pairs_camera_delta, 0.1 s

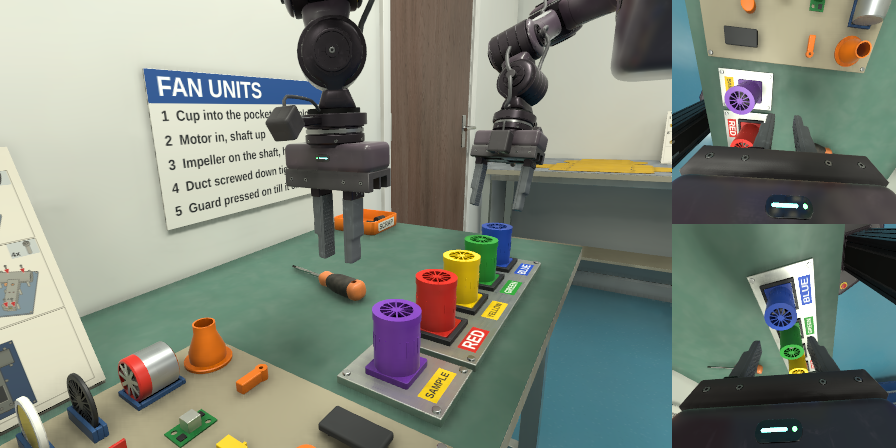R 280 -40 693, -21 98 1, 70 16 -70, 66. L 4 29 460, 4 97 25, -81 -12 57, 26. Base. Camera 281, -4 -97 -25

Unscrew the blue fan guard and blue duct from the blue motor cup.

R: position x=+12 y=+12 z=+19 rotation rx=+0.0 ry=+3.0 rz=+0.3 | L: position x=+0 y=+0 z=+0 | base forward=+0 left=+0 turn_left=+0.0
